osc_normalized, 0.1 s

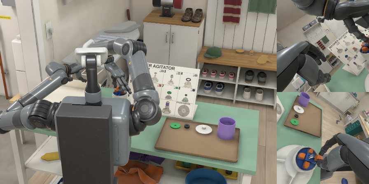R 545 -24 261, 4 11 -99, -60 -80 -11, 54, tips 19 38 124, 25 63 123, 6 153 101, -22 144 97. L 603 143 286, 46 -36 -81, -64 50 -58, 36, tips 17 -20 123, 26 -73 124, 6 -73 124, -15 -73 121. Base. Camera -1219 -272 1161, 88 7 -46, 8 -100 1

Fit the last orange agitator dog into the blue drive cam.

[0.000, -0.001, -0.034, 0.000, 0.000, 0.000, 0.18, 0.000, 0.000, 0.000, 0.000, 0.000, 0.000, 0.000, 0.000, 0.000, 0.000, 0.000, 0.000, 0.000, 0.000, 0.000, 0.000, 0.000, 0.000, 0.25, 0.000, 0.000, 0.000, 0.000, 0.000, 0.000, 0.000, 0.000, 0.000, 0.000, 0.000, 0.000, 0.000, 0.000, 0.000]
